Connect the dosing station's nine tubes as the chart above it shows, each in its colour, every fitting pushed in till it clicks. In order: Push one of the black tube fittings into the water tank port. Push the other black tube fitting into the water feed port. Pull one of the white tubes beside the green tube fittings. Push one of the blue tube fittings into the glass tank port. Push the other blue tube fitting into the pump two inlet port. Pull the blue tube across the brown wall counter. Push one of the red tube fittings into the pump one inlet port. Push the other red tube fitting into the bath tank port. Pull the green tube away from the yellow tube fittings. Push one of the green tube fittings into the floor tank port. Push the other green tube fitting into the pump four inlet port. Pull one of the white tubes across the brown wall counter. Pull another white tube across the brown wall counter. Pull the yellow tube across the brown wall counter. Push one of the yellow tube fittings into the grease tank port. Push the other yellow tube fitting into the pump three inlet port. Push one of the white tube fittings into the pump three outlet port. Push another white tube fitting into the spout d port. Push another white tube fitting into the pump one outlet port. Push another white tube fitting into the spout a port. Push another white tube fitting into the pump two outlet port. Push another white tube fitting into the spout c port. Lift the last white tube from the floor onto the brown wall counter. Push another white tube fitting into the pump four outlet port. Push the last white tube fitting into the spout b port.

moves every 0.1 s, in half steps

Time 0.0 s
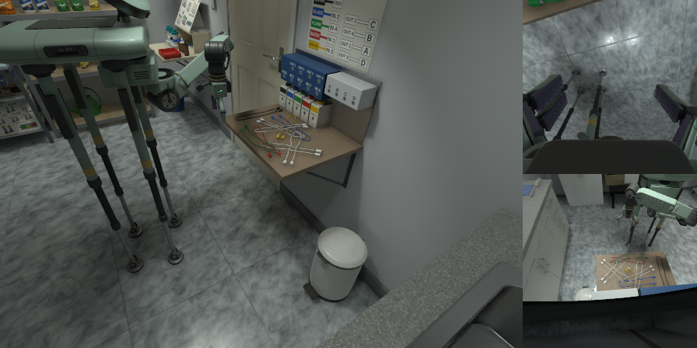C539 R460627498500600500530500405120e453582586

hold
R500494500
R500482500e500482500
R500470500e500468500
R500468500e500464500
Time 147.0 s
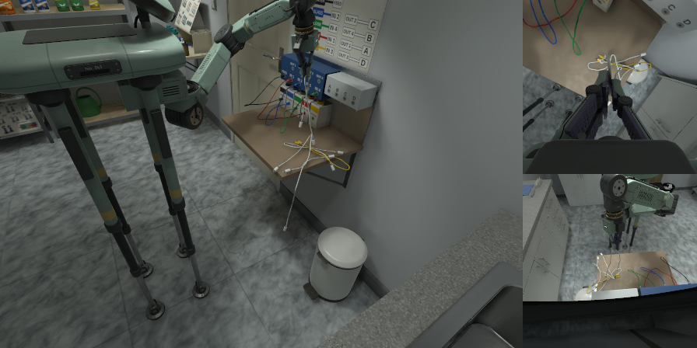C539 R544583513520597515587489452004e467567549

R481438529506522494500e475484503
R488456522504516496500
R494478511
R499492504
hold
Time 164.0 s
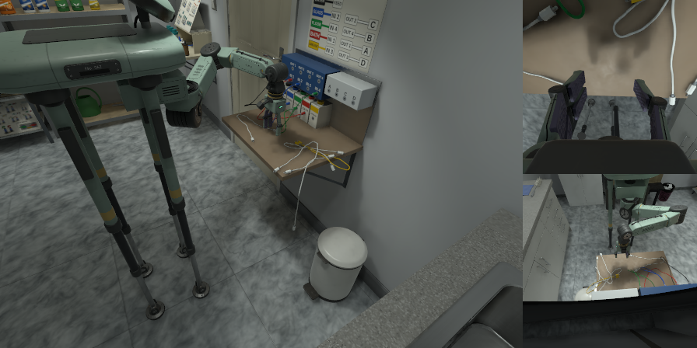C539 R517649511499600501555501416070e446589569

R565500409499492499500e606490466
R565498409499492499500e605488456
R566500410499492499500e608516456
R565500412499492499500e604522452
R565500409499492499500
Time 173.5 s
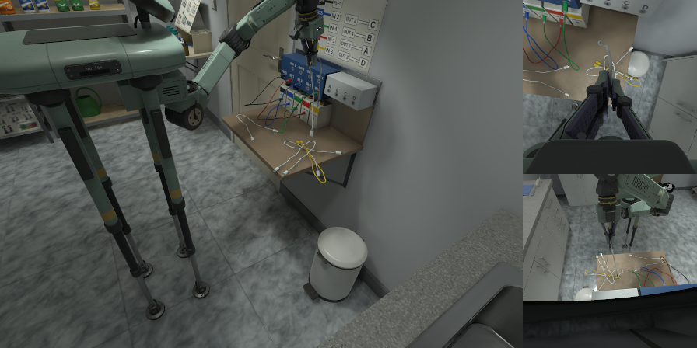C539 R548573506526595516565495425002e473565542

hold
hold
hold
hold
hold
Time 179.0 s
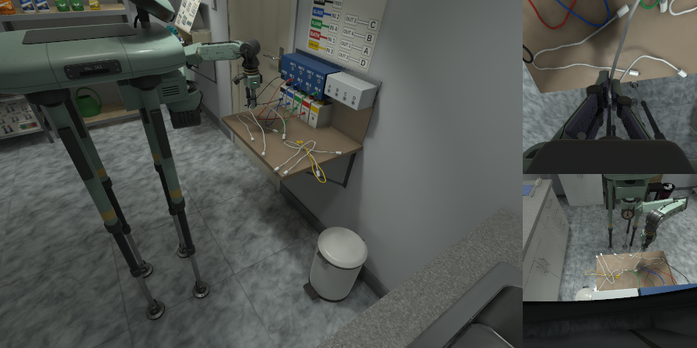C539 R491637546504600503539501408002e405594570

R465576565499496504500e451552498
R467578560500496503500e456550495
R471574556500496503500e462546495
R475568549500496503500e468542495
R478562544500496503500e476538495
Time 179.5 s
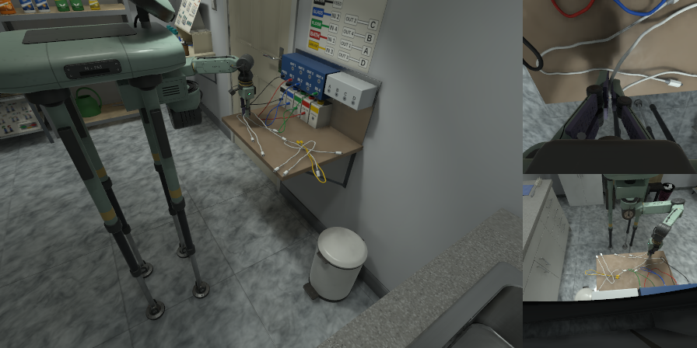C539 R483656561501600501542500409002e394607569

R483552537500496503500e479528495
R486542528e484522496
R490534521500498500500e490514496
R493528515500498500500e492514497
R496518510
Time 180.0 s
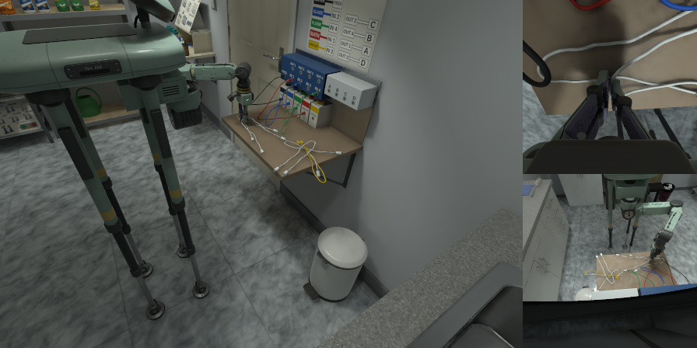C539 R480666567500600501544500410002e390612568

R496510507
hold
hold
hold
hold
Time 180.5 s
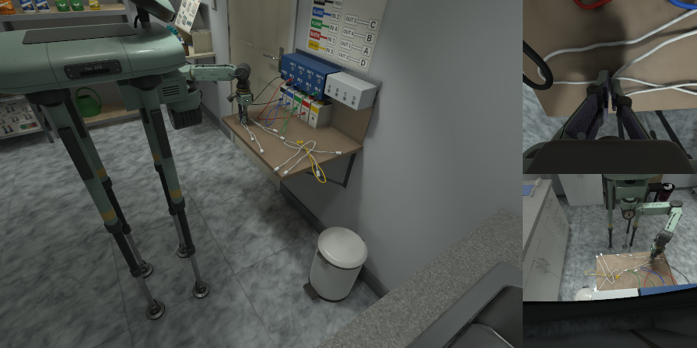C539 R480667567500600501544501410002e390613568

hold
R500500500500500500518
hold
hold
hold
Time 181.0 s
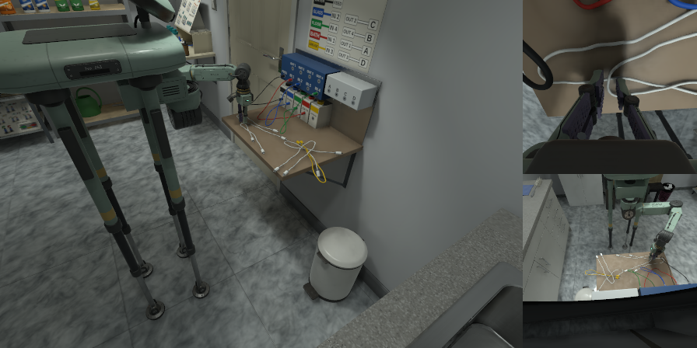C539 R480667568500600501544501410020e390613568

hold
hold
hold
hold
R500482500
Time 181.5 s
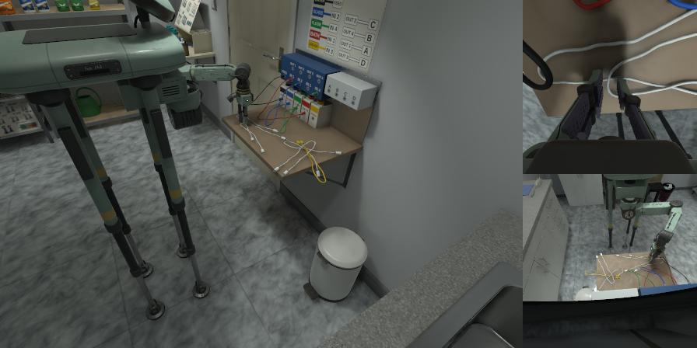C539 R480666567500600501544501410020e390613568

R503460497500500500519
R509442489500506500500
R517436475499516501500
R532436455499528501500e539460512
R545440437500540500500
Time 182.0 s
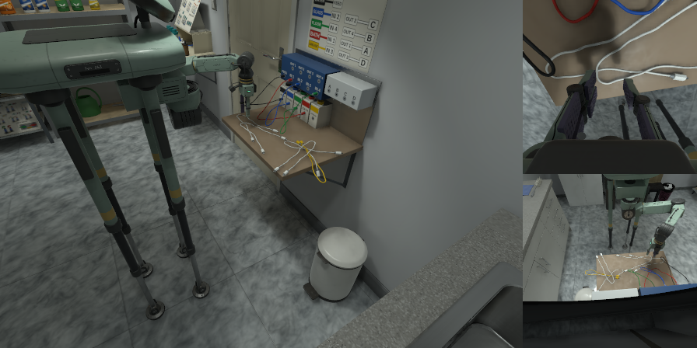C539 R485651560500600501531501405039e395606569

R553458423500544500500
R560478416500544500500
R563490410499546501500e592482520
R562496412499544501500
R563498407499546499500
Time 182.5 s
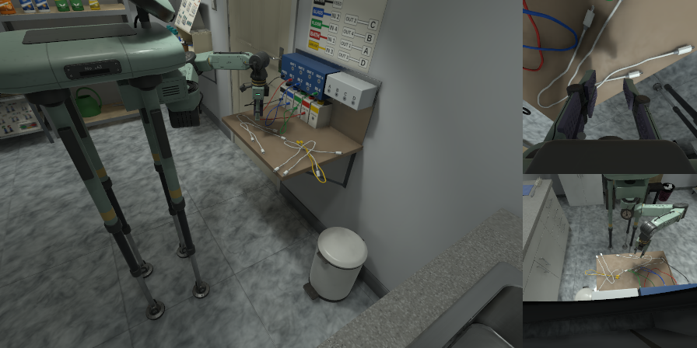C539 R500646538499600501491501400039e416601574

R565500409499546499500
R565500412499544499500e610490496
R565498412500544500500e612486489
R568498415500544500500e612490483
R569500419499544499500e609494474
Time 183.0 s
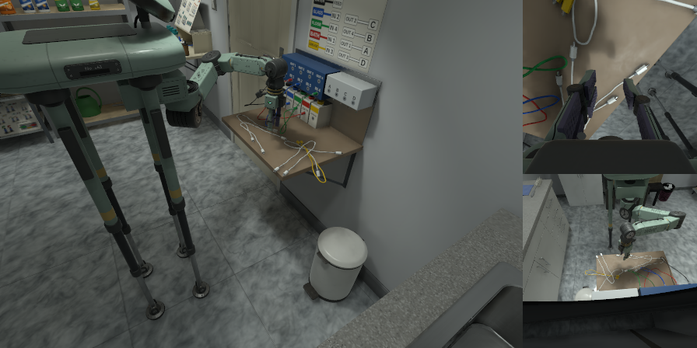C539 R517646515499600501452501412039e446598572

R575500419499546499500
R577500422499544499500
R582500423499546499500
R580502427499544499500e600504447
R580500425499544499500e594500442
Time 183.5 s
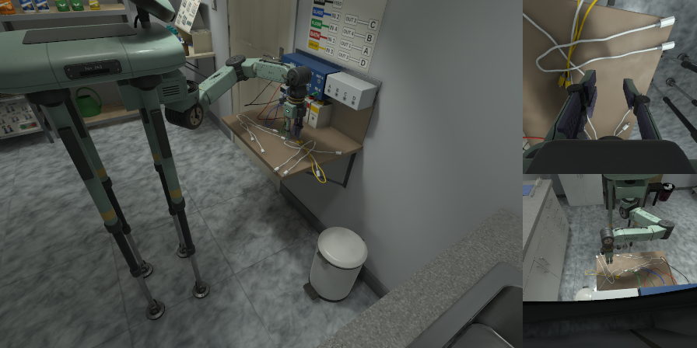C539 R537646494499600500421500439039e474599561

R579500426500544500500e587500437
R582500426499546499500e584504432
R582502426500544497500e580508427
R582504426500544497500e575506422
R579510426500544497500e567508420
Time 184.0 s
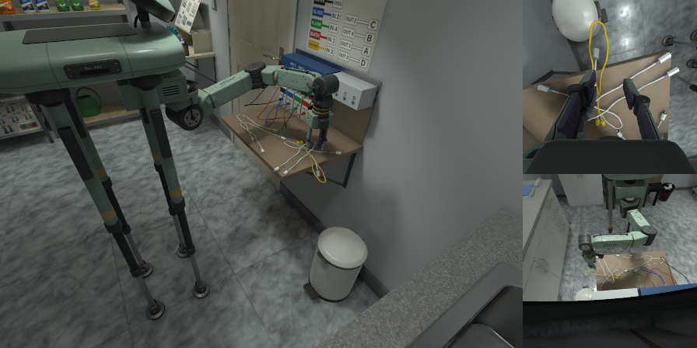C539 R558646474499600501403499475039e496600541

R570530437500538497500e556516429
R559548446499532499500
R540552467499518499500
R521544482
R507524496500500497500
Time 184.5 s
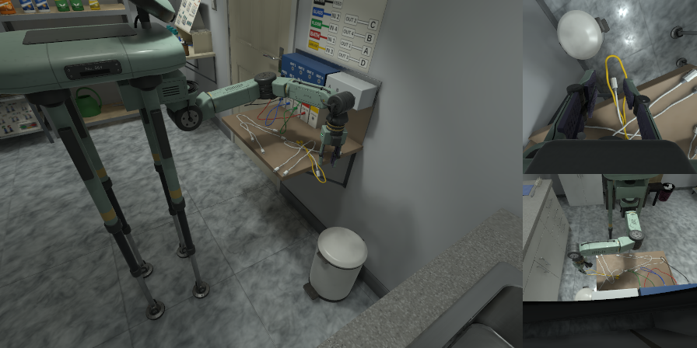C539 R569657464499600500400499494039e507606528

hold
R500500503
hold
hold
hold
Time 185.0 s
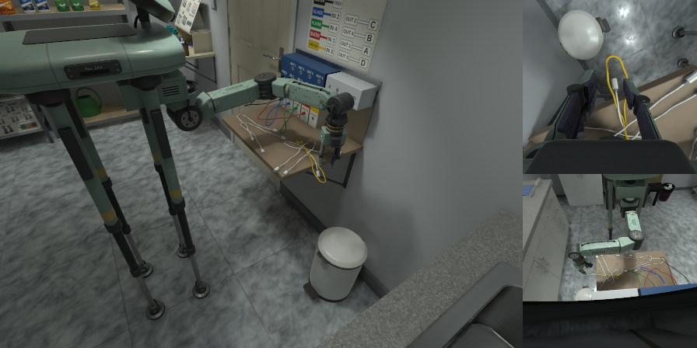C539 R569657464500600500400500494039e507606528

R503518497500498500478
R506538497500496500500
R507552496500492500500e506518494
R506554494500492500500
R504552496
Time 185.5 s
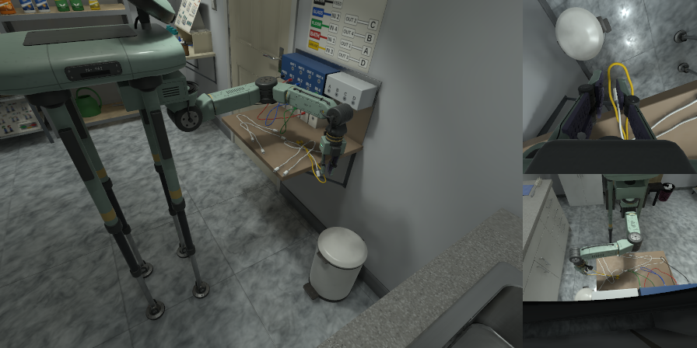C539 R570668463500600501401500489017e507610527

R503550497
R500544500
R500538500
R500522500
R500508500
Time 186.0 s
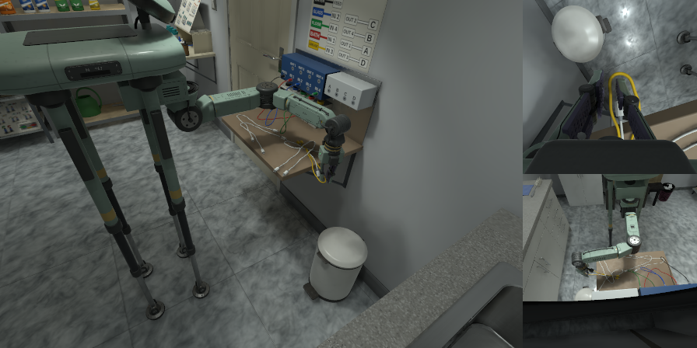C539 R570677463500600501401500489017e508616527

R500500500
hold
R500500500500500500482
hold
hold
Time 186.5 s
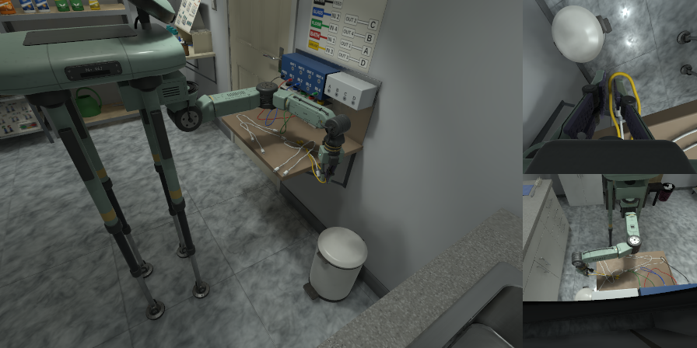C539 R570677463500600501401500489007e508616527

hold
hold
hold
hold
hold
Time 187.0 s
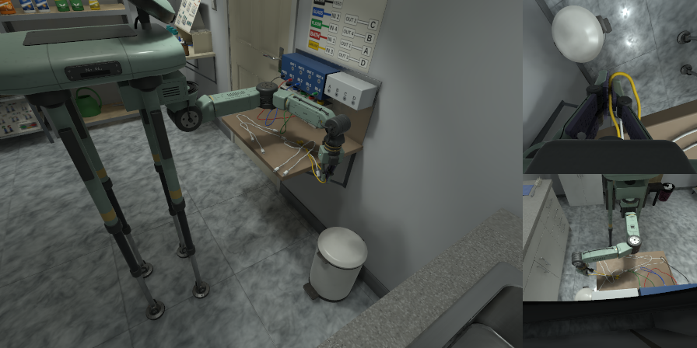C539 R570677463500600501401500489003e508616527

R500480503500498500500
R500458506500494497500e496472507
R500436508501492496500e496458504
R501424510501492496500e494454503
R501422516501492499500
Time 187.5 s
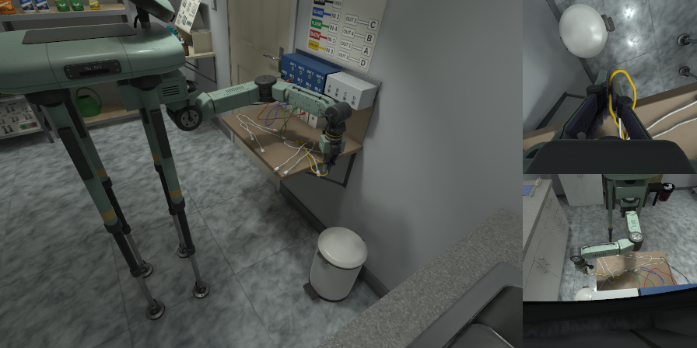C539 R570663464503600501401503484003e507609529

R500416520501490499500
R495420524501490499500
R494420528501492496500e483456514
R492422535501492496500e480456517
R491424539503490497500e477458517
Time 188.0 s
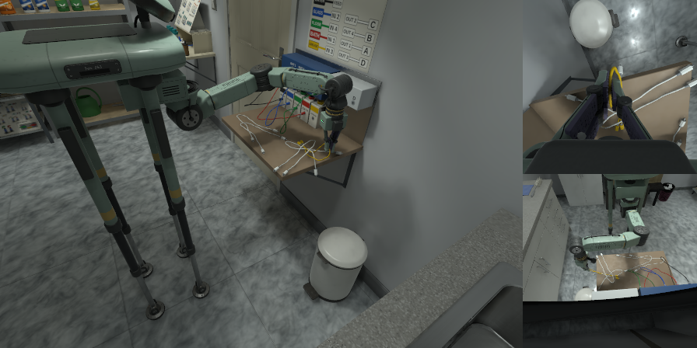C539 R569642472506600502403506476003e503599532

R490430544501490499500e476462518
R487434549501492499500
R484436552503492497500
R485436554503490497500
R487436555503490497500
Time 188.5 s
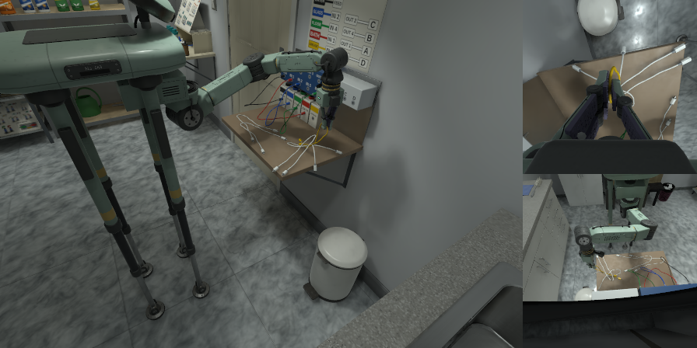C539 R566625485508600504406509468003e496590538

R487436552503492497500e470466518
R487434552501490496500e466460517
R488432551503488494500
R488434551503486492500
R491432551503486492500
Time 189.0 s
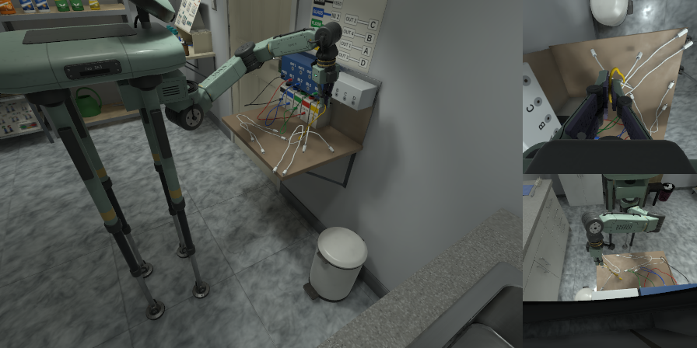C539 R563608499513599507410515458003e487582542

R491430551502486490500
R491432548504488490500
R492432547504486490500e469464502
R494432548504486490500e469462500
R492432547504486490500e472466497
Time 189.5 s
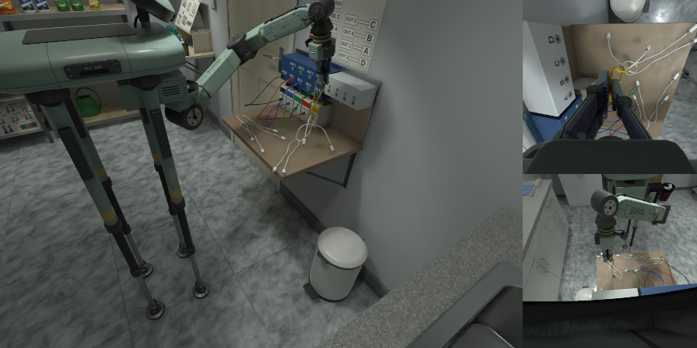C539 R561590511521597512418524448003e480573544

R492432547504486490500e475470497
R494444540503490492500e482476496
R495458530503492494500e484482496
R497478517
hold
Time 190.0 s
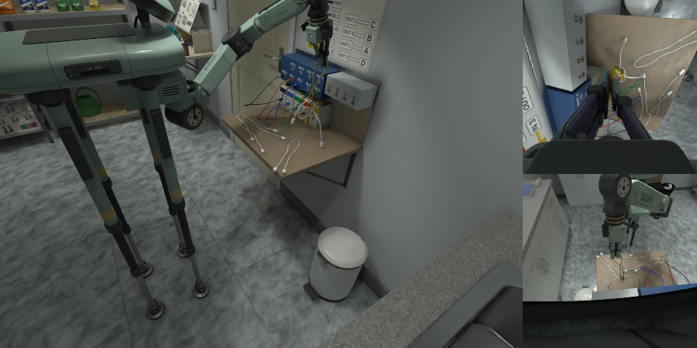C539 R559579519525596515423529443003e475568543

hold
hold
hold
hold
hold
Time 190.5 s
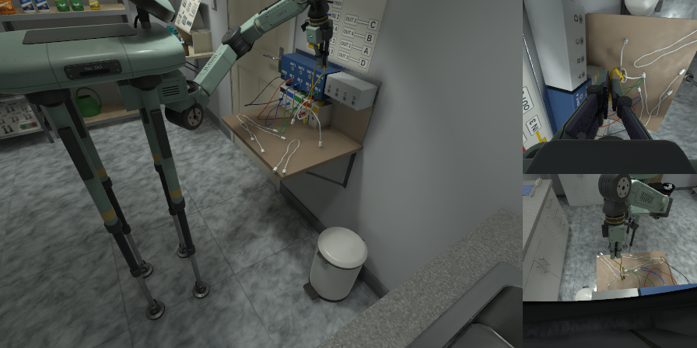C539 R559579519524596515423529443003e475568543

hold
hold
hold
hold
hold
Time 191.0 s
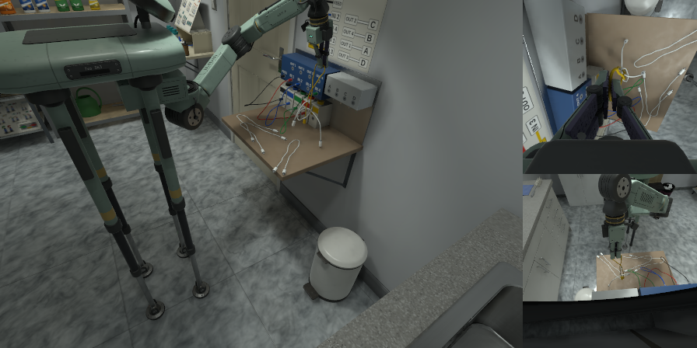C539 R559579519524596515423529443003e475568543

hold
hold
hold
hold
hold
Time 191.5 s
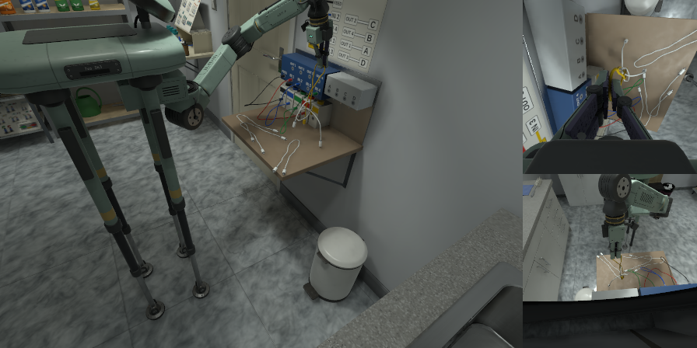C539 R559579519524596515423529443003e475568543

hold
hold
hold
hold
hold
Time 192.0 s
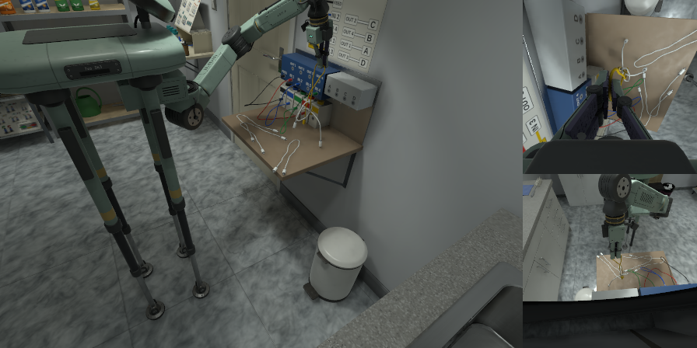C539 R559579519524596515423529443003e475568543

hold
hold
hold
hold
hold
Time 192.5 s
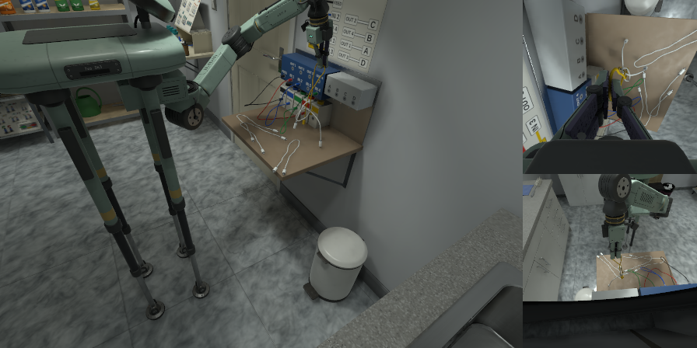C539 R559579519524596515423529443003e475568543

hold
hold
hold
hold
hold
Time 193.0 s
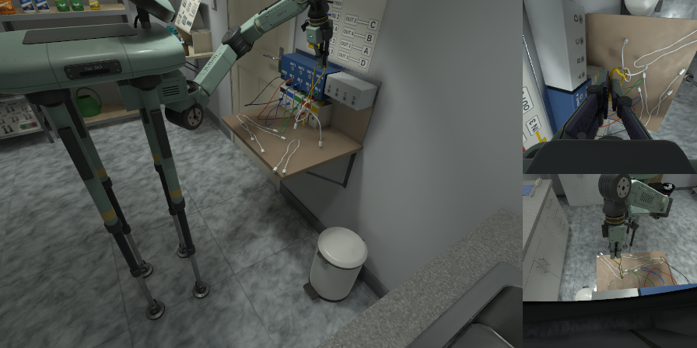C539 R559579519524596515423529443003e475568543

hold
hold
hold
hold
R504500499501500499500
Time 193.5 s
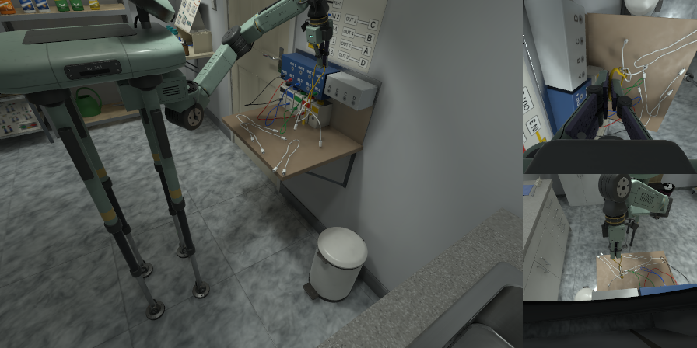C539 R559579519525596515423529443003e475568543

R507500499
R513502496
R516504496
R517510495
R518514493
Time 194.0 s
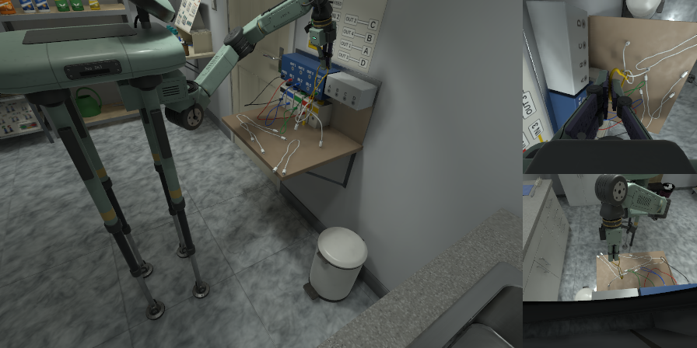C539 R563580518525596516423529443003e478568541

R518520493
R520526495499500501500
R520532492496500504500
R521536490496500507500
R517542492496500507500e518516496
